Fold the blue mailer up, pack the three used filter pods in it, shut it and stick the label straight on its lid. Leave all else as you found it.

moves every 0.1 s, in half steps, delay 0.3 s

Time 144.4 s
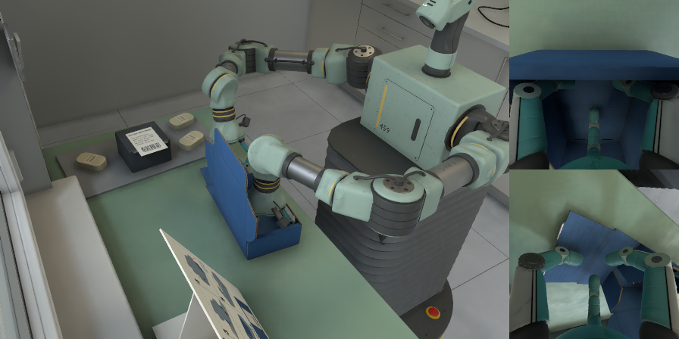C539 R490701501513595470540468414037t500474632i523513632m477513632e496657586 L511704447500600500442500418063t500539641i534480642m466480642e567639405

R489524526523500510500
R495522512 Lt500499499m491498502
hold
hold
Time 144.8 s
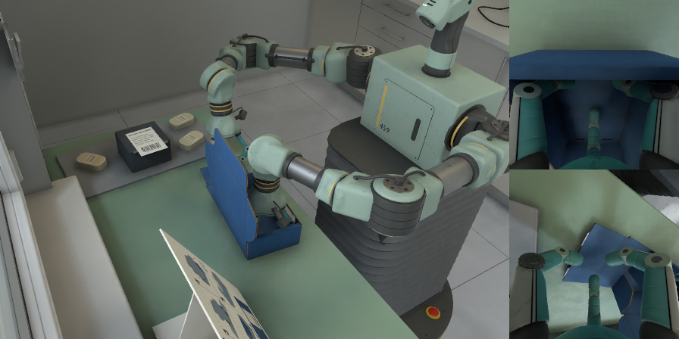C539 R486701509509597480541478412037t500474632i523513632m477513632e497653588 L511704447500600500442500418063t500539641i534480642m466480642e567639405

hold
Li504493504
Lm491497503
Lt500501501
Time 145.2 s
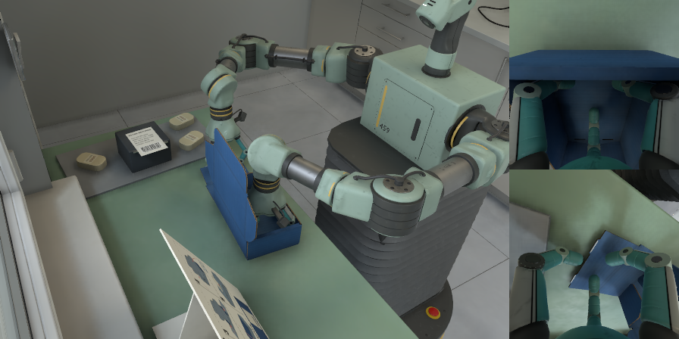C539 R485704511507599486542484410037t500474632i523513632m477513632e496653587 L511704447500600500442500419062t500537640i534480641m466480642e567639405

hold
hold
R499500498 Li505493503
Lt500501500
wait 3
R503508496501500502500 Lm490497503
R504516491504500503500 Li505492503
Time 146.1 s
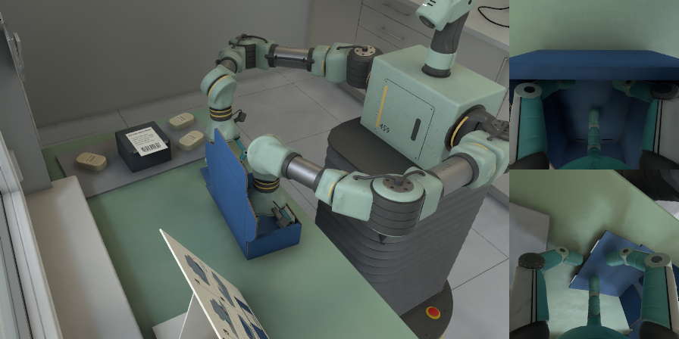C539 R485704511507599486542484410037t500474632i523513632m477513632e496653587 L511704447500600500442501419062t500538641i534480642m466480642e567639405

R508516485
R509510482
R509504486 Li506492503
Ri501501501
hold
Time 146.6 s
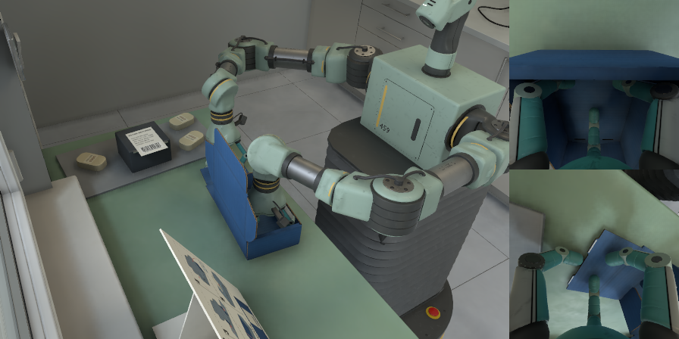C539 R485706510506599487542486410036t500474632i523513632m477513632e496654586 L511704447500600500442501419062t500538641i534480642m466480642e567639405

hold
R503502496t500501501
Lm489497503
R503500496
R503496496494500497500
R503488496485500492500
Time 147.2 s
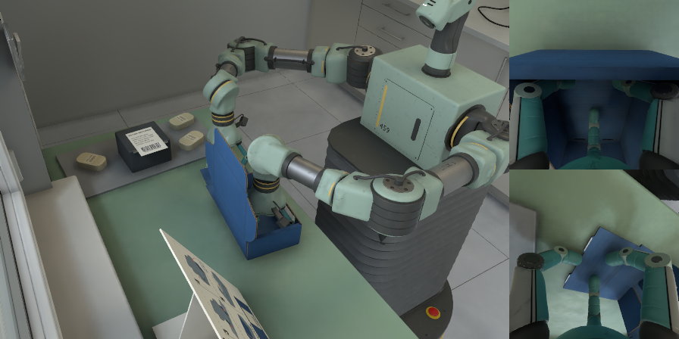C539 R486706508506599488542486410038t500472632i523513633m477513632e495654584 L511704447500600501442501419062t500539641i534480642m466480642e567639405

R501482497477500490500t500502500
R502476499470500486500t500503500
R503472496465500485500t500504499 Lt500500499i507491503
R503472496465500485500
R503478496474500489500t500505498
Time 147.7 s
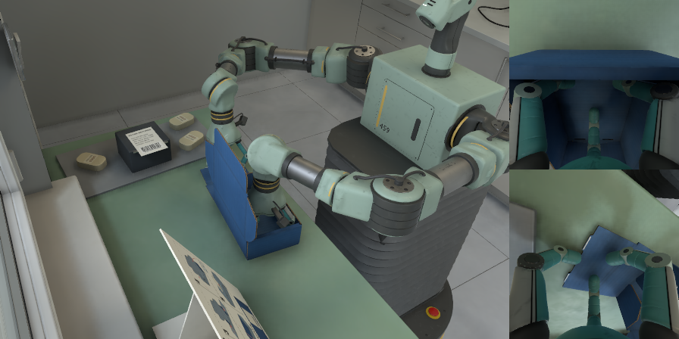C539 R486705508508598482541480411039t500471634i523514633m477513632e496655586 L511704447500600501442501419063t500539641i534480642m466480642e567639405

Lt500501500m488497502
Rt500505498 Lt500501501
R503496494496500497500t500505498
hold
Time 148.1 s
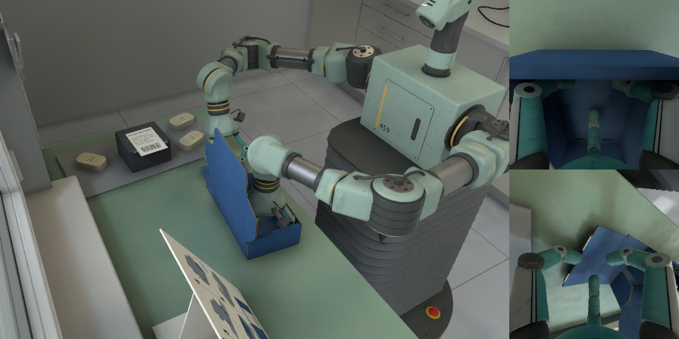C539 R486701508515593468539464415039t500471634i523514633m477513632e499657593 L511704447500600501442501418062t500538640i534480642m466480642e567639405

hold
hold
R503490494491500496500t500504500
R504480491482500491500 Lm491498503
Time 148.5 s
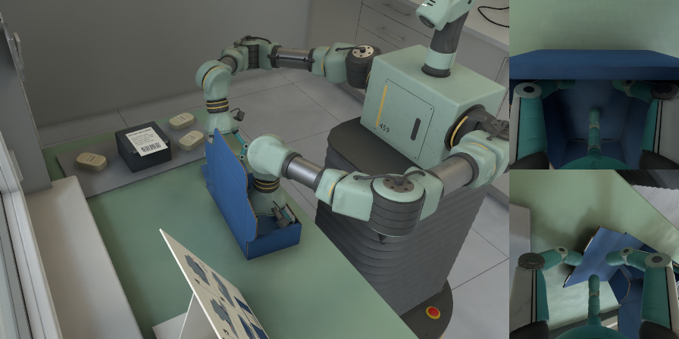C539 R486700508517592463538460417038t500473632i523514633m477513632e500657594 L511704447500600500442500418064t500538641i535480642m464480642e567639405

R507472487477500490500
R508472485476500488500
R509478486482498491500 Lm492498503
Rt500504500
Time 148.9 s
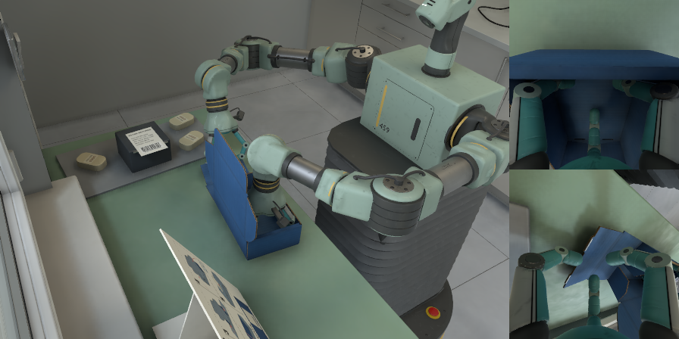C539 R486699507518590460537457418037t500473632i523514633m477513632e501658595 L511704447500600500442500418064t500538641i535480642m464480642e567639405

Li507490503
hold
R505500493497500499500 Lm492498503
Rt500501502 Lm493498503
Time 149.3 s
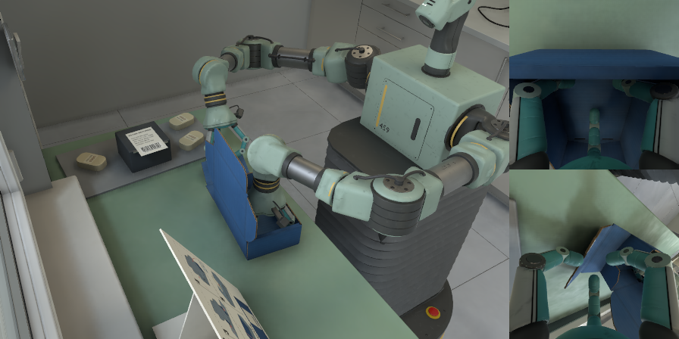C539 R487695506522585452535447423036t500475631i523514633m477513632e502658597 L511704447500600501442500419064t500538641i535480642m464480642e567639404

Rt500500502
R503502494 Li506490503
Rt500499503 Lm493498502
R505498488496500497500
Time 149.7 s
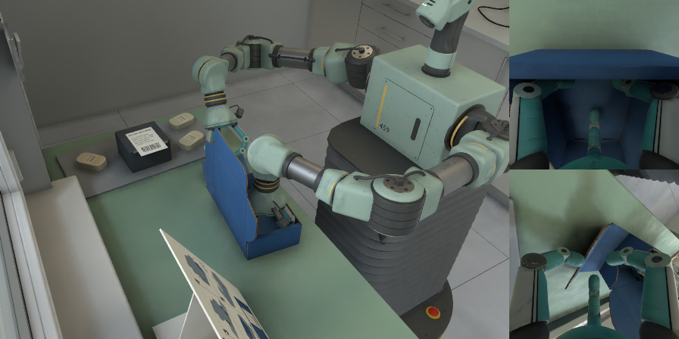C539 R487695506522584451535446423036t500476631i523514633m477513632e502658597 L511704447500600501442500419064t500538641i535480642m464480642e567639404

R509494484494500497500t500498503 Lm494498502
R514492475
R515494469
R514500467500498500500t500499502
R512504476506500503500
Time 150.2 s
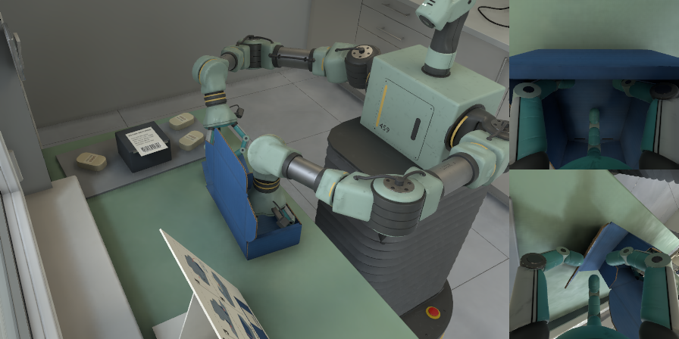C539 R487694506522584450535445424037t500474632i523514633m477513632e502659597 L511704447500600501442500419064t500538641i535480642m464480642e567639404

R508516485517500507500t500501499 Lm495498502
R507524492526500511500 Lt500501499
R503522496523500510500t500502498
R502512499515500508500
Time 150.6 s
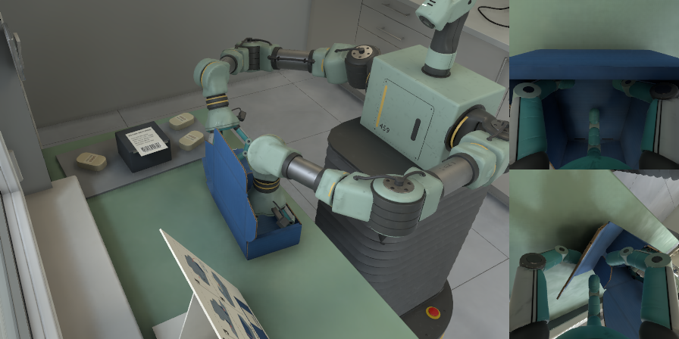C539 R489694501523583449535444425038t500472635i523514633m477513632e501660595 L511704447500600501442500419064t500538641i535480642m464480642e567639405

Rt500501498 Lt500502500m496498502
Rt500501498
hold
Lt500502501m496499502
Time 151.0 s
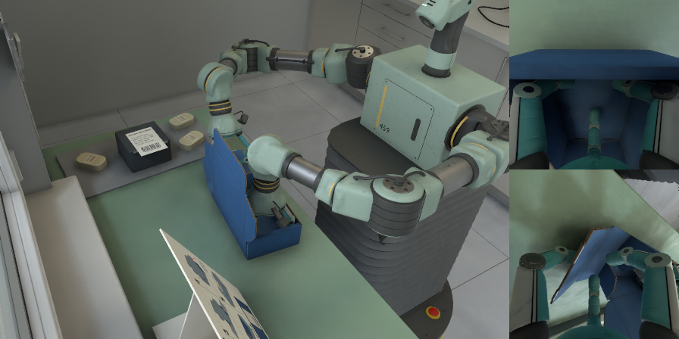C539 R489698501519589459537455419038t500473634i523514633m477513632e498658590 L511704447500600501442501419064t500538640i535480642m464480642e567639405

R502500499503500501500 Li505490503
R501510497510500506500 Lm497499502
R501522497521500509500
R503530492524500512500
R507526487524500512500t500501500 Lt500500499
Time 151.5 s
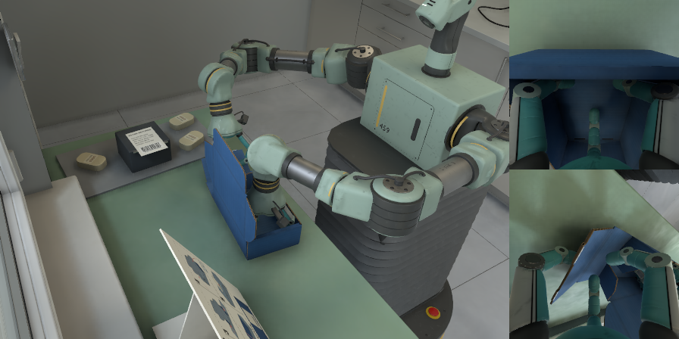C539 R489698501518590460538456418037t500473632i523514633m477513632e498658590 L511704447500600501442501419064t500539641i535480642m464480642e567639405

R509508486512500505500 Lt500500499
R509486486497500499500 Lt500499500m498499502
R507464487482500491500 Lt500501501
R508448485474500489500
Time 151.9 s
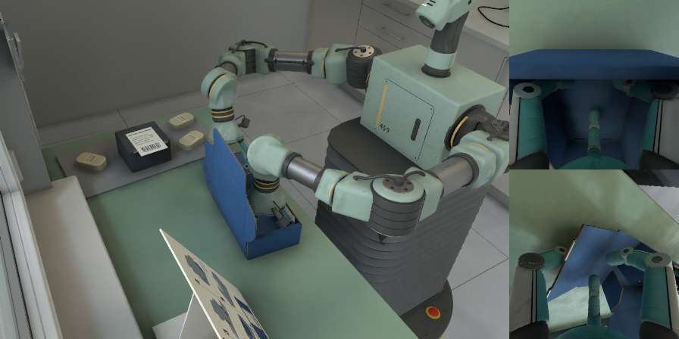C539 R489702500514595470539467414037t500473632i523514633m477513632e496657585 L511704447500600501442500419064t500539641i535480642m464480642e567639405

R509440479474500489500t500501500
R514438470479500491500
R519442463 Lm498500502
R521446455499500498500 Li504490503
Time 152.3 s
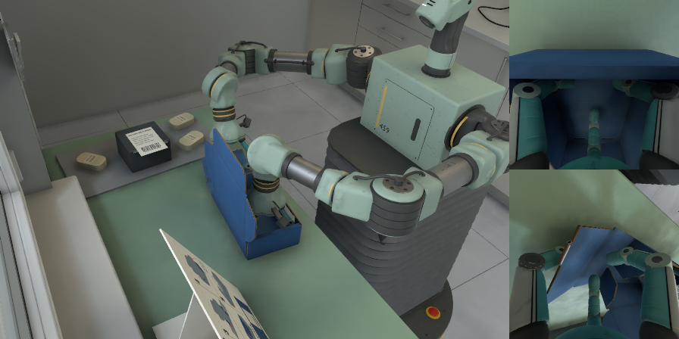C539 R490699498516593466539462416037t500473633i523514633m477513632e496658585 L511704447500600501442500419064t500539641i535480642m465480642e567639405

R525450448509500504500
R527458445519500510500 Lm498500502
R529464439525500514500t500502499
R530472437530500514500 Li503490503m499500502
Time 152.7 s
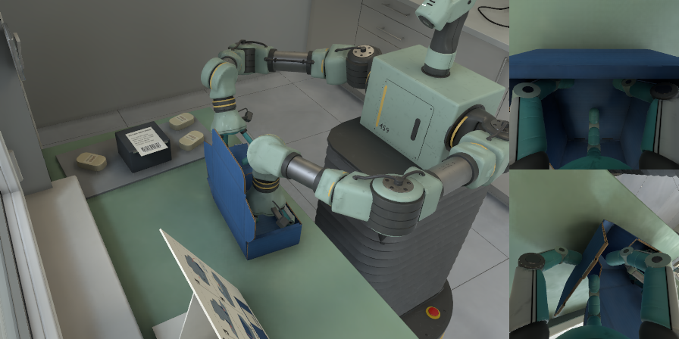C539 R493690493519589458537454419038t500473633i523514633m477513632e495656584 L511704447500600501442500419064t500539641i536480642m465480642e567639405

R532480436527500513500
R530490437524500512500
R529498439518500509500
R526500446 Li503491503
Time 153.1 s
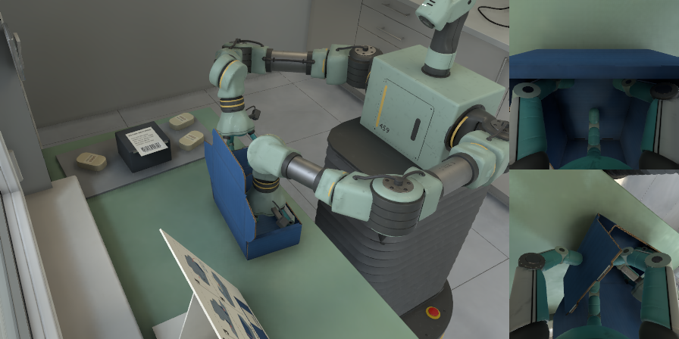C539 R497684485514594468539465415038t500473633i523514633m477513632e491650570 L511704447500600501442500419064t500539641i535480642m465480642e567639405

R515490472 Lt500500499
R504478498 Li502491503
R497478511
Lm500501501
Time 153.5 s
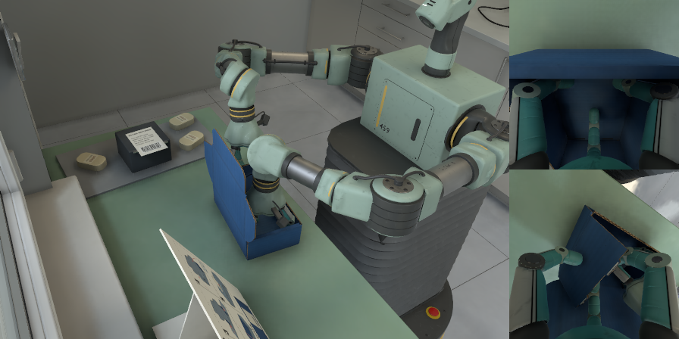C539 R501683476509597479541477412038t500473633i523514633m477513632e490644555 L511704447500600501442500419064t500539641i535480642m465480642e567639405

hold
hold
R500498500 Lt500501501
hold
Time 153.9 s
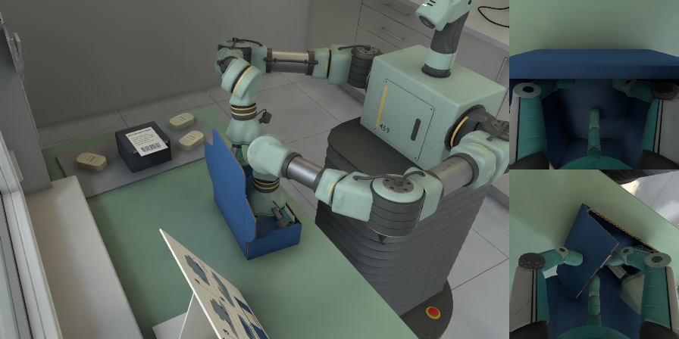C539 R501681476509598480541478411037t500473632i523514633m477513632e490642554 L511704448500600501442500419064t500538640i535480642m465480642e567639405

R499496503t500497500i504502500m496502501
R491480521497500499500t500495500m495503501 Li502491503
R479462545496500497500t500494500i504502500 Lm501501501
R462458579491500496500t500495500 Lt500499500
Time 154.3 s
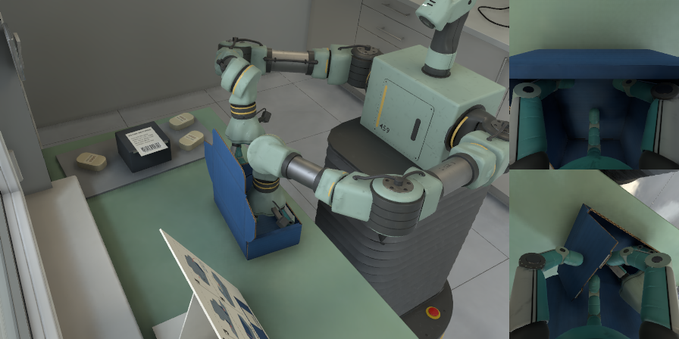C539 R501681476509598480541478411037t500474632i523514633m477513632e490642555 L511704447500600501442500419064t500539641i535480642m465480642e567639405

R452464607487500493500m499501500
R446482624482500491500 Li501491503
R442500630479500491500t500501500
R446520624478500489500 Lm502501501
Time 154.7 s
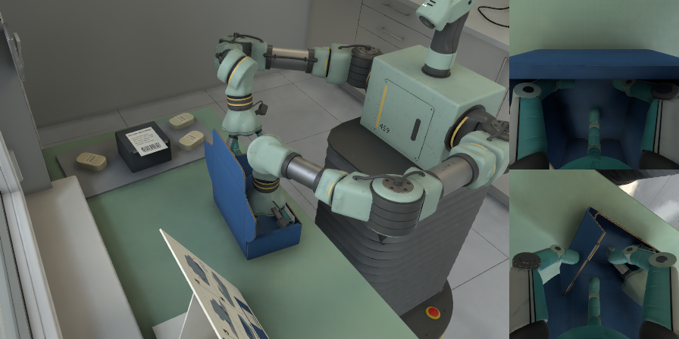C539 R498677481510597478541476412048t500467632i527516633m473516633e490641561 L511704447500600501442500419064t500539641i535480642m465480642e567639405

R451534609479500491500
R466530577485500492500t500501500
R481518542
hold
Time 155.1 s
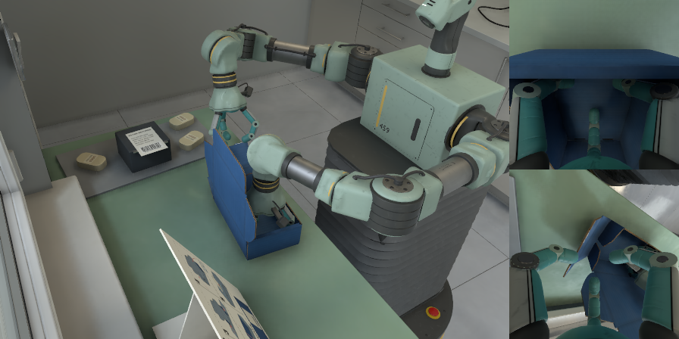C539 R489675500515594468539465415049t500467632i528516633m472516633e495644583 L511704447500600500442500419064t500538641i535480642m465480642e567639405

hold
Lm502502501
Lt500501500
R500502500 Li500491503m503502501
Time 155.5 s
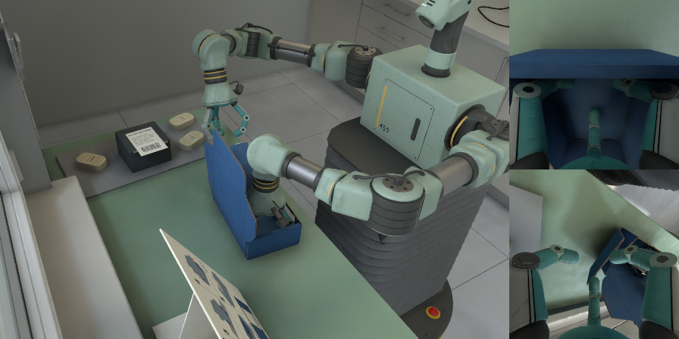C539 R485679509518591462538458418048t500468632i528516633m472516633e499648594 L511704448500600500442500419064t500538641i535480642m465480642e567639405

R495524496495500498500
R490548489489500497500
R497560477482500491500
R509556461476500488500
R523542440464502483500e507554501 Li500491503
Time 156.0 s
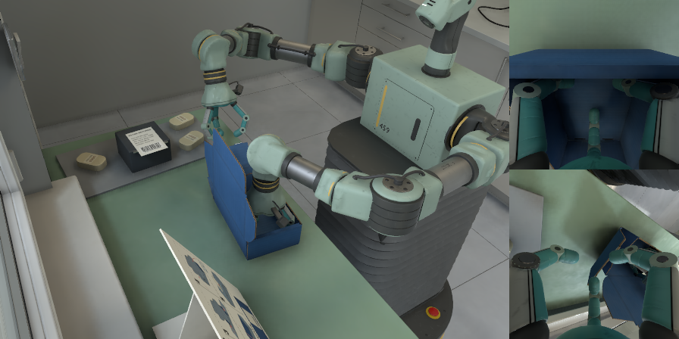C539 R485680510518590461538457418048t500468632i528516633m472516633e499648594 L511704448500600501442500419064t500539641i535480642m465480642e567639405

R535530425455500479500e508560498
R540520418448500475500m499500500e510564497
R538514419448500475500 Lm504502501
R533506430458502481500 Lt500501501
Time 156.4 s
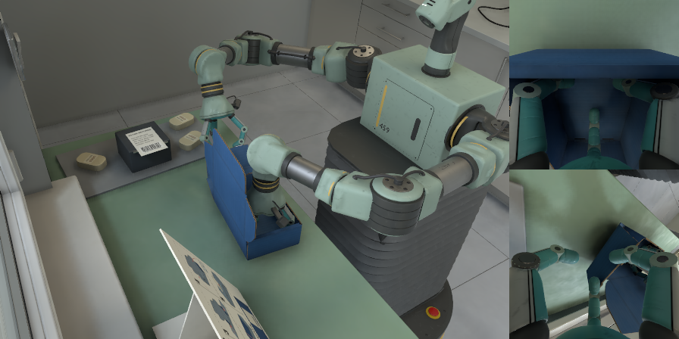C539 R485688506522585453536448422048t500468632i528516633m473516633e501655596 L511704448500600501442500419064t500539641i535480642m465480642e567639405

R529504439473502487500
R525500448494500497500 Li499491503
R523498454509500504500 Li499492502
R521490455524500512500 Lt500502500
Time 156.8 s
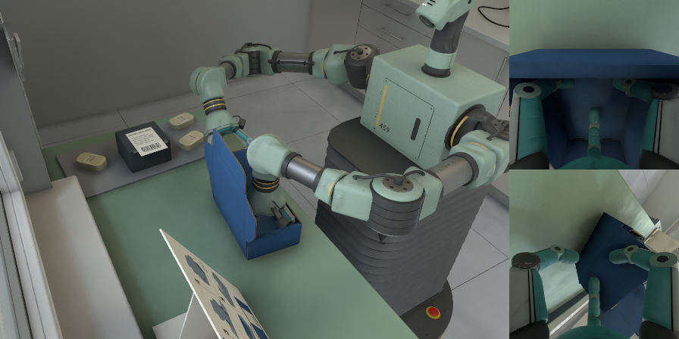C539 R491691492532565431527424441048t500468632i528516633m472516633e502665595 L511704448500600501442501419064t500539641i535480642m465480642e567639405

R521486459533500514500
R515486469527500513500
Lm504501500
R507498487i501503502m499503502 Li498491502
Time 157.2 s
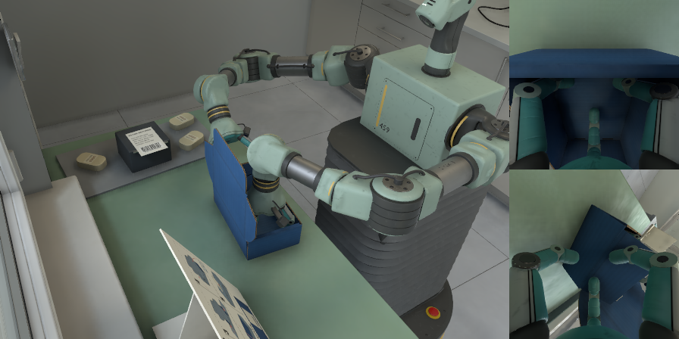C539 R494691485532565431527424441048t500468632i528516632m472516632e500666590 L511703448500600500442500419064t500539642i535480642m465480642e567639405

hold
Ri502504503m498504503
Ri502505503 Lt500502501
Ri503505503
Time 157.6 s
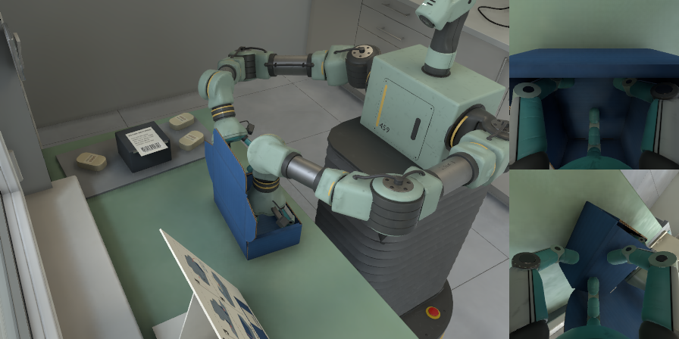C539 R496689482528574439531433433045t500468632i527513631m473514631e496662584 L511704448500600500442500419064t500540641i535480642m465480642e567639405

Rm497503503
Li497492502
Ri503503502
Ri503502502
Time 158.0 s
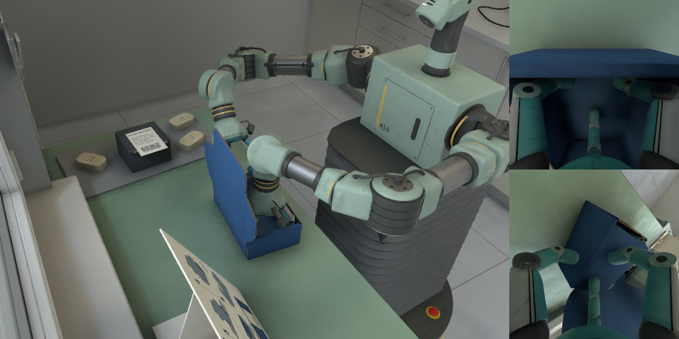C539 R496689481528574439531433433047t500468632i526516632m473516632e496662583 L511704448500600500442500419064t500539642i535480642m466480642e567639405

R504502495505500502500
R509504486523500508500i502500501m497502502
R515504476544498520500 Lt500502500
R516508474562498528500i502500501 Lm502501501
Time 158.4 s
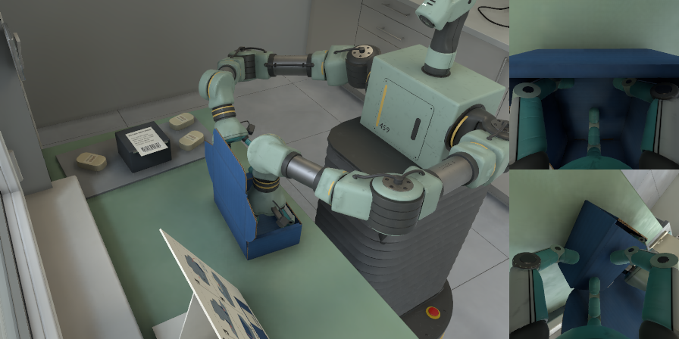C539 R496689481528574439531433433048t500468632i528518633m473516633e496662583 L511704448500600500442500419064t500539642i535480642m466480642e567639405

R511514478575500535500i502500501m497502502
R505518488576500537500i501499500 Lt500501500i497492502m502500501
R500520496570502533500m498500501
R498516501550502526500i500499500
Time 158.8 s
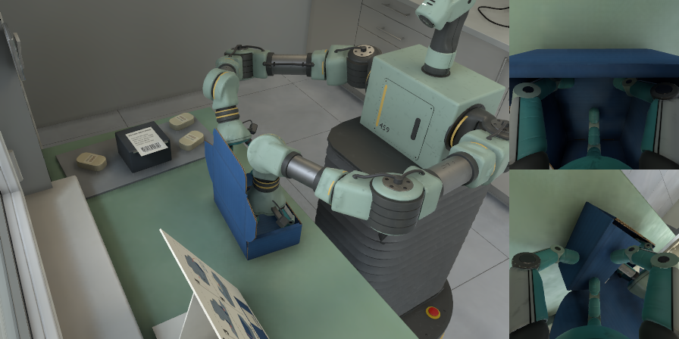C539 R497690479523585452536447423050t500468632i529518634m472517633e493656574 L511704448500600500442500419064t500540641i535480642m466480642e567639405

Rm499499500
R499504503513500507500i499499500m500499500
Rm500499500
R500502500503500501500i498499499m501499499 Lt500500501
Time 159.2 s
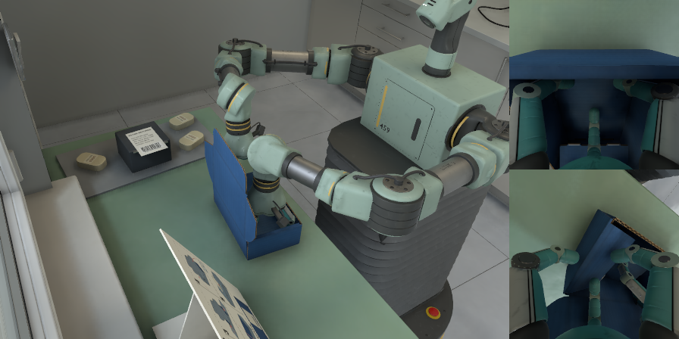C539 R497693479506599486542485410051t500468632i530517633m471518634e490643556 L511704447500600500442500419064t500540641i535480642m465480642e567639405

Rm501498499 Lt500499500
R500502500503500501500
R502514499509500504500i498498500m501498499
R502530499515500508500m502498499 Li497493503
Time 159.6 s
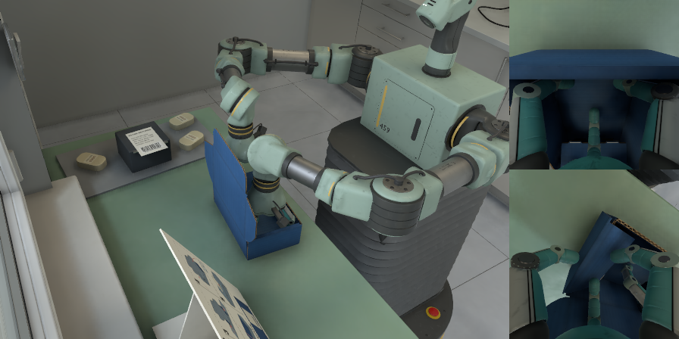C539 R497694479503600492542491410051t500468632i529517633m470517634e490641553 L511704447500600500442500419064t500540641i535480642m465480642e567639405

R504542498515500508500
R503544496m502498500
R503534496505500502500i500499501
hold
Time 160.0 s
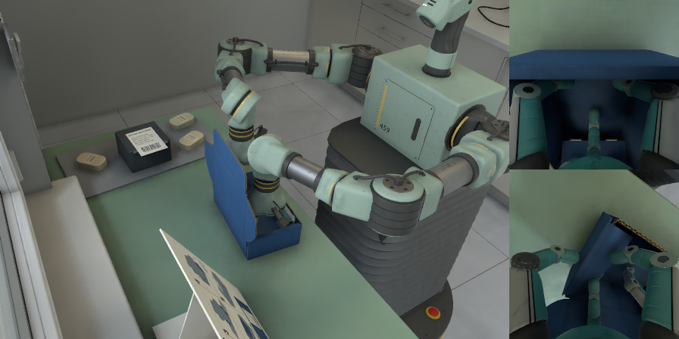C539 R497695479502600494542494409049t500468632i528516632m471517633e490641551 L511704447500600500442500419064t500539641i535479642m465480642e567639405

Rm500500501 Li498494503
Ri501500501m499500501
Li498494502
hold
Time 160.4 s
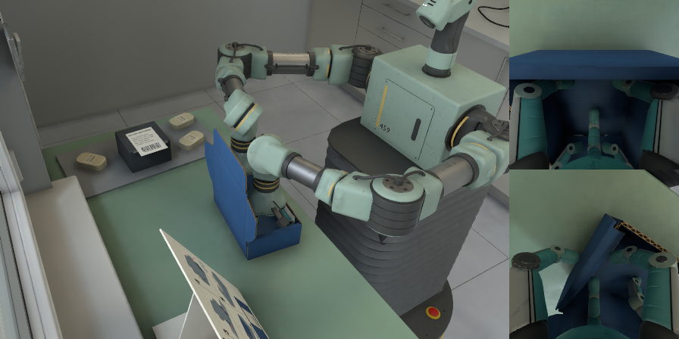C539 R497701478500600500542500409046t500468632i527516633m473515632e490643548 L511704447500600500442500419063t500539641i534479642m465480642e567639405

R501502502t500504500i496497500m504498500
R501506502t500512500i494496499m509495500 Li499494502
R499512503t500502500i498499499m503498499
R497514504t500505497i491495494m510494494
R497514504t500511492i484490488m516490487
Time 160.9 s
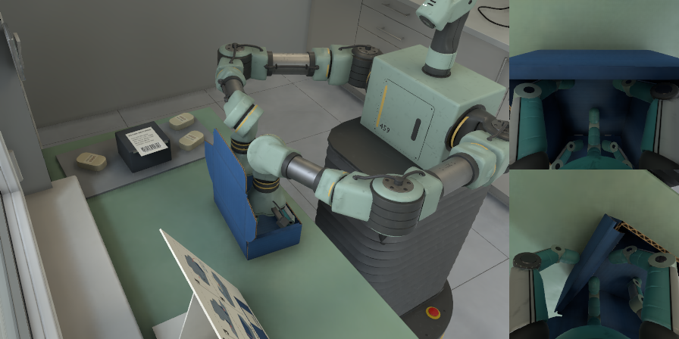C539 R497701479500600500542500409044t500470632i526515633m474515633e490643548 L511704447500600500442500419063t500539641i534480642m465480642e567639405

R496510505t500516490i480488484m520487484
R495506507t500514493i485490489m515489489
Rt500518492i488489493m512488493
Ri492490497m509489496 Lt500499499
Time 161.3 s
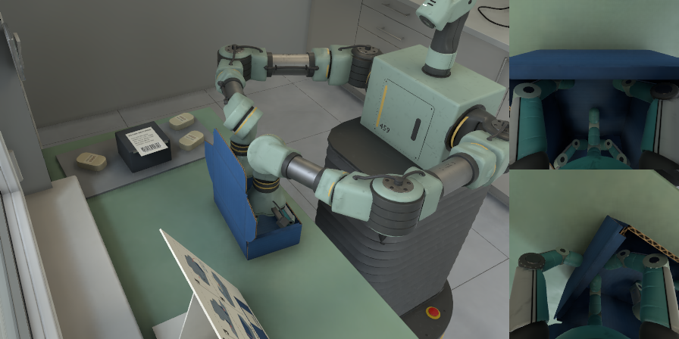C539 R497703479500600500542500409026t500475630i515512627m486512627e490644549 L511704447500600500442500419063t500539641i535480642m465480642e567639405

R496506505t500516493i494491499m508490497
R497508504t500513494i497493500m504492499 Lt500501500
Rt500509496i501496502m500495501 Li499495502
Rt500506497i504497503m497496502 Lt500502501
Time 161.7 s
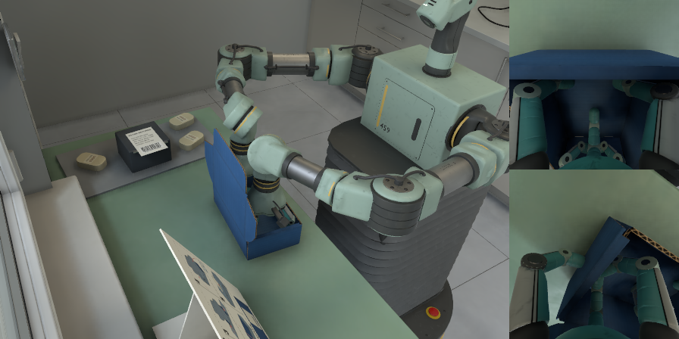C539 R497703480499600500542500409014t500478631i507509624m493509624e490644549 L511704447500600500442500419063t500539641i534480642m465480642e567639405

Rt500504498i506499505m495498504
Rt500503498i508499505m493498504 Lt500501501m503500501
Rt500502499i508500505m492499504
hold
R497506504i504498502 Li500495503
